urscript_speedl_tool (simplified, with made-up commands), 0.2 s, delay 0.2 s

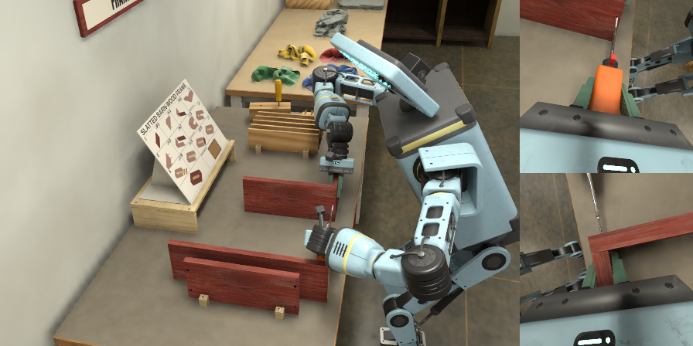R 217 1022 1423, -10 91 -41, -97 0 22, 19. L 168 1040 1203, 16 64 75, 98 1 -22, 42. Base. Camera 1117, -2 55 84, 100 3 0

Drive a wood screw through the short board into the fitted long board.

right: speedl(in_tool([0.000, 0.000, 0.000, 0.00, 0.00, 0.00]), a=5)
right: rq_move(255)
left: speedl(in_tool([0.002, 0.003, 0.018, 0.00, 0.00, 0.00]), a=5)
left: rq_move(182)
set_base([0.000, 0.000, 0.00])
